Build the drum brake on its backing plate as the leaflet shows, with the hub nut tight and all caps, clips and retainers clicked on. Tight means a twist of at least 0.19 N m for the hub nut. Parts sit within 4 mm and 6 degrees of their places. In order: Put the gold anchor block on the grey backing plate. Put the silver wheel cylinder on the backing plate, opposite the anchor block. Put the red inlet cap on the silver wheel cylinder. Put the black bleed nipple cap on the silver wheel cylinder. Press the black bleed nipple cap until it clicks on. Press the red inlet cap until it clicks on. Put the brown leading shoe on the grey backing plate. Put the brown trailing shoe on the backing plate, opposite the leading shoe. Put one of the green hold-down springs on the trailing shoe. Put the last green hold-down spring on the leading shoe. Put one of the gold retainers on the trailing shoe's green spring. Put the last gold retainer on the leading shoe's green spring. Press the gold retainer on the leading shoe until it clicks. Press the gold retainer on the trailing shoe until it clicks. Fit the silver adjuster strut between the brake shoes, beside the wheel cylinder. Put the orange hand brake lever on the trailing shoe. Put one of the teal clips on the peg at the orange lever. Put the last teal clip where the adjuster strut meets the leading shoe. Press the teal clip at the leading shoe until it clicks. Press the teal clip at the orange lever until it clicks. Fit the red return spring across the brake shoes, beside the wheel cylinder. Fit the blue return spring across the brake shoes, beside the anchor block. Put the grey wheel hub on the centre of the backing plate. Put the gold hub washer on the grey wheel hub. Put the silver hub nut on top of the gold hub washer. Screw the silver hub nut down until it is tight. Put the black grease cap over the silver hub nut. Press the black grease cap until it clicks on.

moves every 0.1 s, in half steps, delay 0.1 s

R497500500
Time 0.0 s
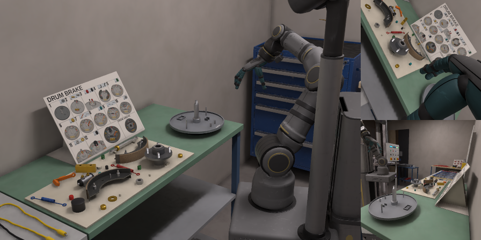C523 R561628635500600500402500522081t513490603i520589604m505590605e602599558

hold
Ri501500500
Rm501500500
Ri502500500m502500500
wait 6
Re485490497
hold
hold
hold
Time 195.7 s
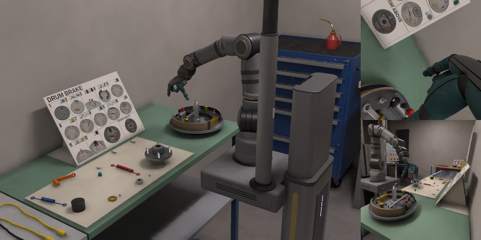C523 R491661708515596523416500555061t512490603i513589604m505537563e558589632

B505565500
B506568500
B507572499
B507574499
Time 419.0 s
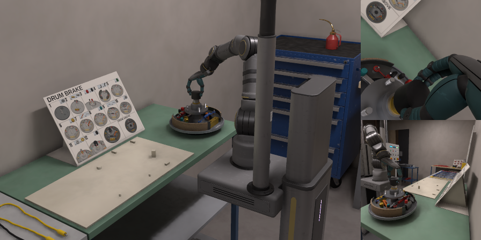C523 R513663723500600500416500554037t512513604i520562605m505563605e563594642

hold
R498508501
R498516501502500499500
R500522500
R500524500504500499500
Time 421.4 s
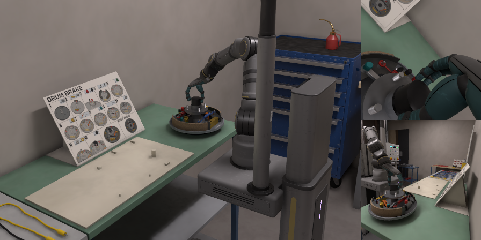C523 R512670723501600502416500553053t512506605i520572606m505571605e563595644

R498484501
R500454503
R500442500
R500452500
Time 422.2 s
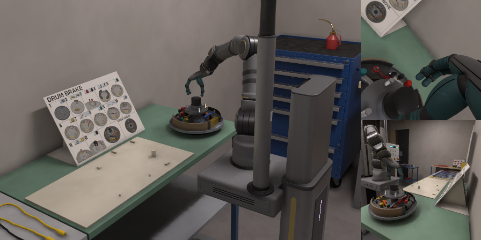C523 R512663723501600502416500554054t512506605i520573606m505572605e562594641

hold
Rt504502501i500503500m500501500
Rt525515499i500513498m500510501
Rt543536489i502532489m500524501
Rt544555474i502539481m499541492
Rt520564462i501531482m498542484
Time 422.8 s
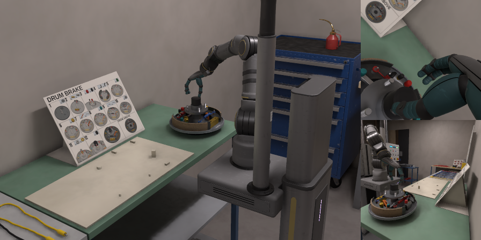C523 R512663723501600502416500554054t534517604i521586604m505582607e562594641

Rt495553465m498532481
Rt486532478i500507493
Rt489512493i499500500m500506495
Rt496496504i495482514m499484510
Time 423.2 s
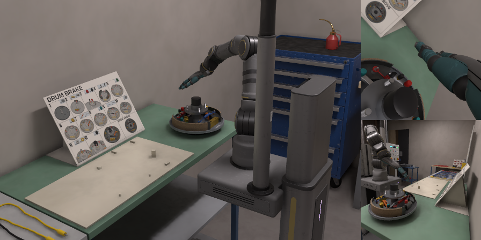C523 R512663723501600502416500554026t554582565i522617586m504625589e562594641

Rt494483510i492453523m499439515
Rt485471510i493433518m501414488
Rt475463502i498440507m502429464
Rt475467497i500462498m503465460
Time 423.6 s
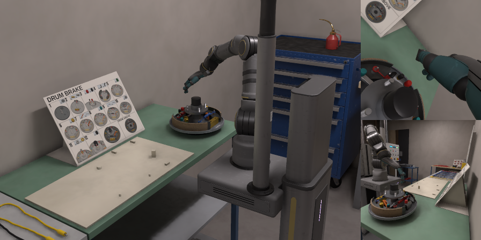C523 R512663723501600502416500554000t544571573i514578607m503572603e562594641

Rt482477494i501483496m501492478
Ri500495499
Rt496497497m500500497
R501498502t498498498i500499500
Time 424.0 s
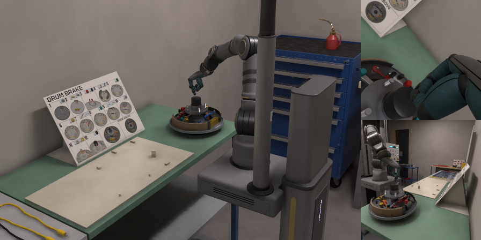C523 R512663723501600502416500554000t520539570i514541605m505537564e562594641

R502496503497500500500m500500499
R504496505
hold
hold
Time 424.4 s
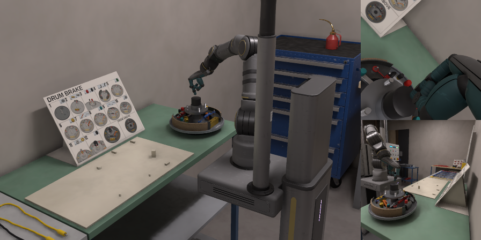C523 R513662723501600501416500554000t518537568i514540605m505537563e563594641

hold
hold
R500508500
R500514500
R500518500
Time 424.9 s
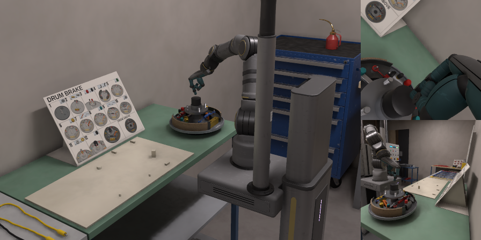C523 R513662724501600501416500554000t518537568i514540605m505537563e563594642

R500518500
R501516502
R501514502
R504512502
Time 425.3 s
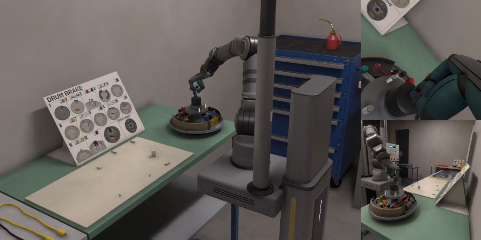C523 R513665724501600501416500553000t518537568i514540605m505537563e563594642

R504514502
R506516501i500501500
R506518501
R506518501
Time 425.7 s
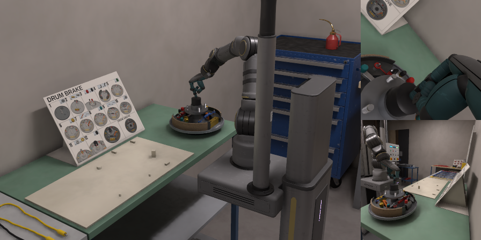C523 R513666724500600501416500554000t518537568i515539604m505537563e563594643

Ri500501500
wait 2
R500506500
R499492498
R497458500
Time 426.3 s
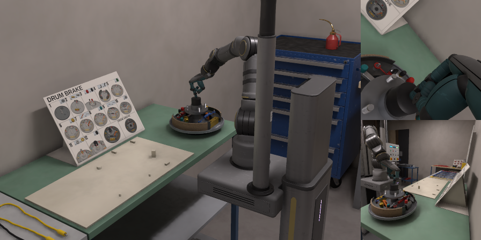C523 R513666724500600501416500554000t518537567i515539604m505537563e563595643

R497418500
R497384500i500501500
R500372500i500501500
R500368500i499500500
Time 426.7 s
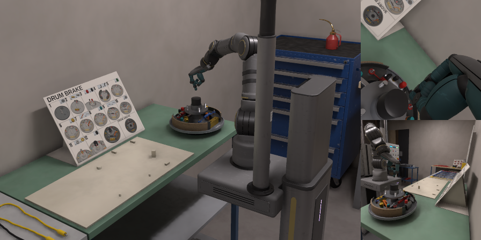C523 R513655724501600501416500554000t518537567i515538604m505537563e562593640

R500372500i499502501
R500404500i499503501
Ri500502501
hold
